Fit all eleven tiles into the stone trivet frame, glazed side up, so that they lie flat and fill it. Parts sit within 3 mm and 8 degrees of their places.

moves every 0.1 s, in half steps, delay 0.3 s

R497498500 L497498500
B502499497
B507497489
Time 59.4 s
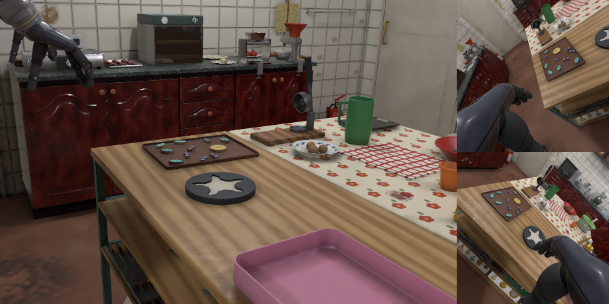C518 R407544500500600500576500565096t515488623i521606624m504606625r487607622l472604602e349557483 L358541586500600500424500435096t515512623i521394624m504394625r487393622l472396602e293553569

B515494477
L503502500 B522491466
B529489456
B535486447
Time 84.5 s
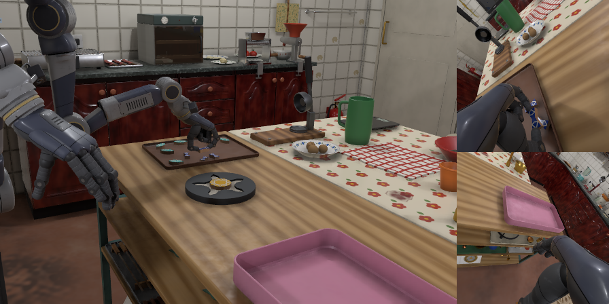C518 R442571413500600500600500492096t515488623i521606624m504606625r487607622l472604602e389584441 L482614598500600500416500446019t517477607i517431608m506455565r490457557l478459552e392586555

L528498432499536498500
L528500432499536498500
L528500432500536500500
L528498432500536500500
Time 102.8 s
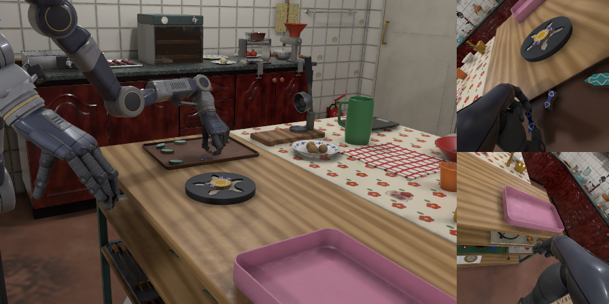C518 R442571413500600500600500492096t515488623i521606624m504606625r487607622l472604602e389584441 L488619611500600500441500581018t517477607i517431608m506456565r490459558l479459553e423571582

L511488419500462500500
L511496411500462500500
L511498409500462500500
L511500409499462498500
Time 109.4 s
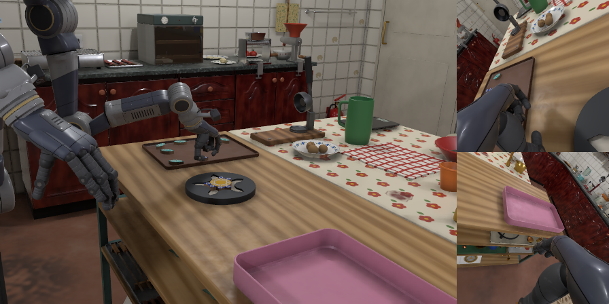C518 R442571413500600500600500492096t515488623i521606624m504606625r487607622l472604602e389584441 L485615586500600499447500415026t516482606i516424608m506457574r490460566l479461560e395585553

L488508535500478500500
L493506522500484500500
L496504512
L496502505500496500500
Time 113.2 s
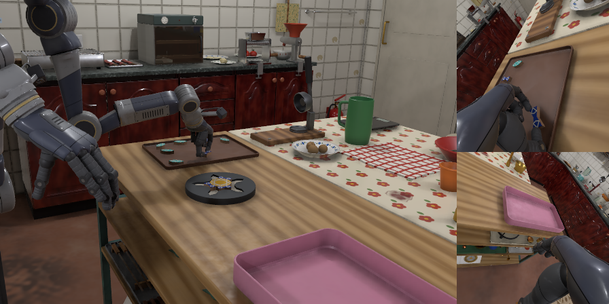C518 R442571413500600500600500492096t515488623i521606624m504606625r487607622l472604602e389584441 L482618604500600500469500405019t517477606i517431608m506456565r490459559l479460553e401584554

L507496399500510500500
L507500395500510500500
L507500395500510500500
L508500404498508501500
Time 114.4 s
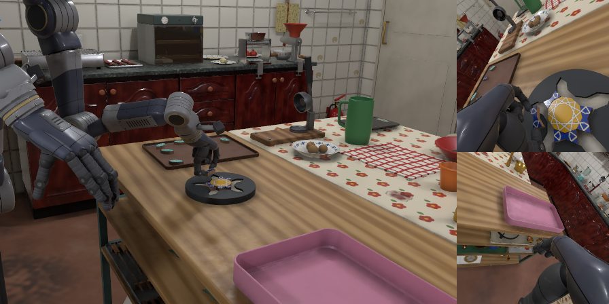C518 R442571413500600500600500492096t515488623i521606624m504606625r487607622l472604602e389584441 L487615553500600501452501412019t517477607i517431608m506456564r490458557l478459552e400584549

L498504501
hold
hold
L503500498
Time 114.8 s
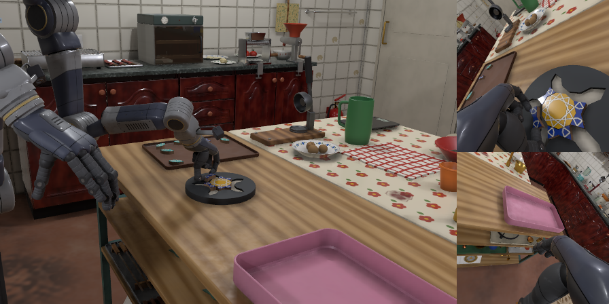C518 R442571413500600500600500492096t515488623i521606624m504606625r487607622l472604602e389584441 L487619552500600500451500413019t517477607i517431608m506456564r490458557l478459552e399585550

L508502494
L505504497
L500508500
L498508501
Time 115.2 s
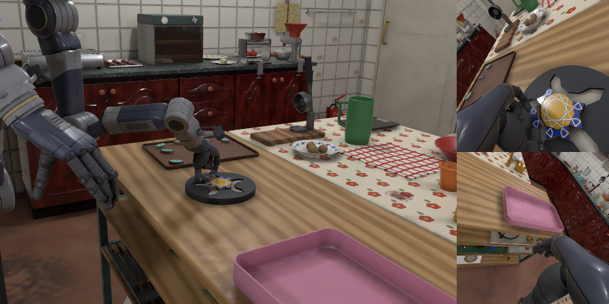C518 R442571413500600500600500492096t515488623i521606624m504606625r487607622l472604602e389584441 L487619551500600500451500413019t517477607i517431608m506456564r490458557l478459552e399584550

L497506502
L497504502
hold
hold
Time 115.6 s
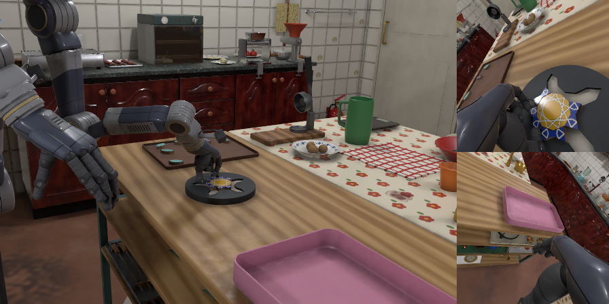C518 R442571413500600500600500492096t515488623i521606624m504606625r487607622l472604602e389584441 L488621551500600500451500413019t517477607i517431608m506456564r490458557l478459552e400584549

Li501502500
L498500501t500499500i500500501
Lt500502500i500499500
Lt499503500i499497500
Lt499504501i499497500
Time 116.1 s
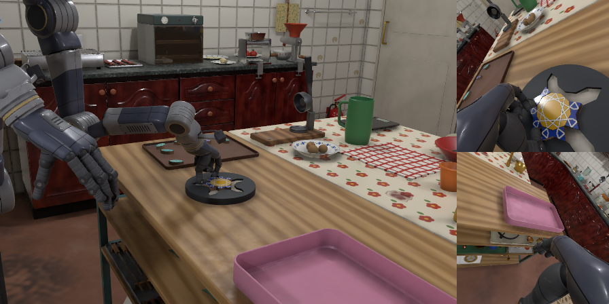C518 R442571413500600500600500492096t515488623i521606624m504606625r487607622l472604602e389584441 L488621551500600500451500413019t517477607i517431607m506456564r490458557l478459552e400584549

Lt500502500
hold
Li499498500
Li500498500
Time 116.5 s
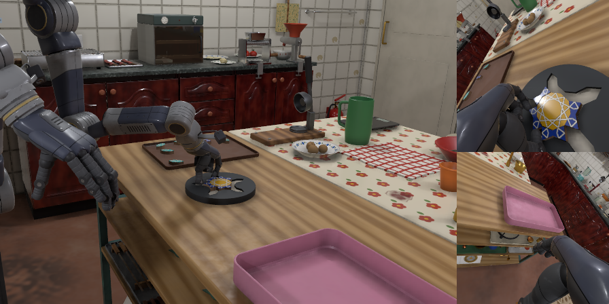C518 R442571413500600500600500492096t515488623i521606624m504606625r487607622l472604602e389584441 L488621551500600500451500413023t516480607i517429607m506456564r490458557l478459552e400584549

hold
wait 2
L498484501t499502500i499497501m500500502r500500502l500501501
L498470504m500501505r500500503l501502503
L497470517500494500500i500499500m500500506r500501503l501502503
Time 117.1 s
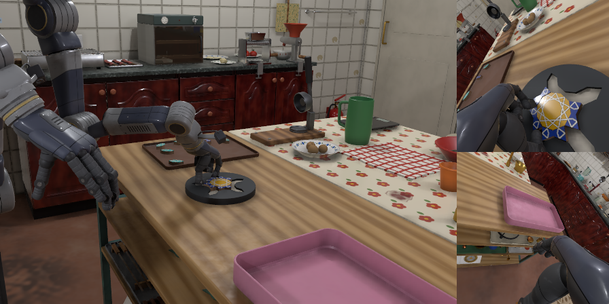C518 R442571413500600500600500492096t515488623i521606624m504606625r487607622l472604602e389584441 L488621551500600500451500413025t517481607i517426607m506456564r490458557l478459552e400584549

L497478534500484500500m500500506r500500502l501501505
L495488559500478500500m500500505r500500502e510496493
L496494581500476500500r500500502
L494498595500474500500m500500502r500500502l500500502
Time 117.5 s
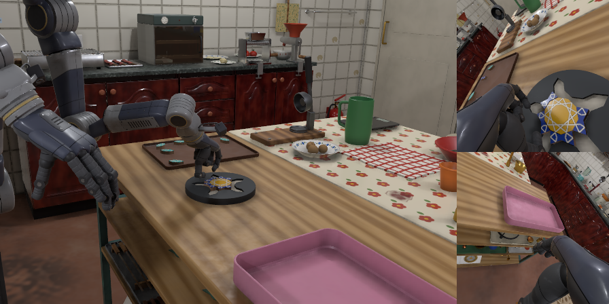C518 R442571413500600500600500492096t515488623i521606624m504606625r487607622l472604602e389584441 L488616553500600500454500411028t516483607i516424608m506456569r490459561l479461555e401584549

L492498606502474499500r500500502
L493498608502474499500m500500501r500500502
L493500608500474500500r500500502
L493500608500474500500
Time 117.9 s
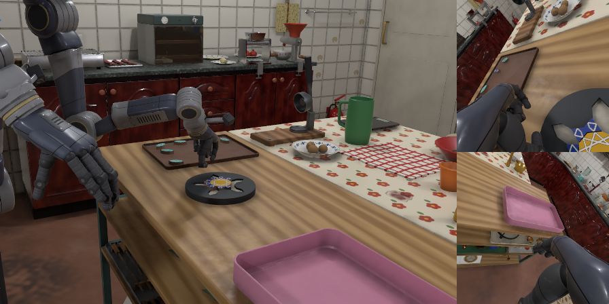C518 R442571413500600500600500492096t515488623i521606624m504606625r487607622l472604602e389584441 L487615572500600500472500404027t516483607i516424607m506456573r490459563l479461559e402584549

L493498608502474499500r500501501
L493498608503474500500r500501501
L493498608503474500500
L493498608502474499500
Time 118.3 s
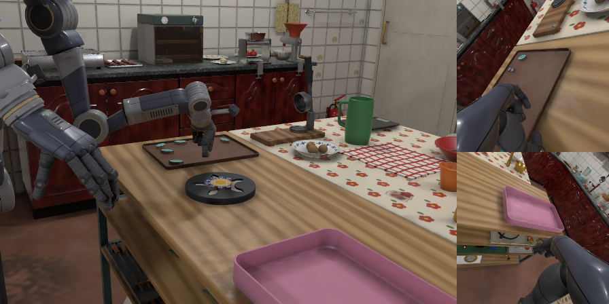C518 R442571413500600500600500492096t515488623i521606624m504606625r487607622l472604602e389584441 L486615596500600499492499400027t516483607i516424607m506456574r490459565l478461560e407582551

L493498608502474499500
L493498608500474500500
L492498606500474500500
L493502598502474499500
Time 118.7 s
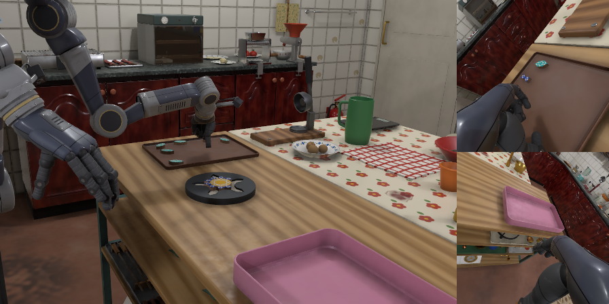C518 R442571413500600500600500492096t515488623i521606624m504606625r487607622l472604602e389584441 L484615620500600500512500401027t516483607i516424607m506456574r490460566l479461560e418579556

L495506587502476499500
L495506569502476499500
L495508552502478499500
L496506532502484499500
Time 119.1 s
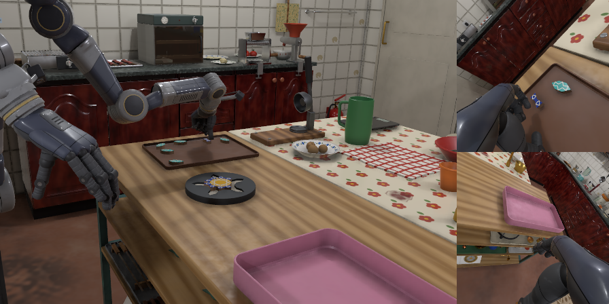C518 R442571413500600500600500492096t515488623i521606624m504606625r487607622l472604602e389584441 L483615643500600500532500405027t516483607i516424607m506456574r490460566l479461560e429571566

L497504517502490499500
hold
L498498501502498499500
hold
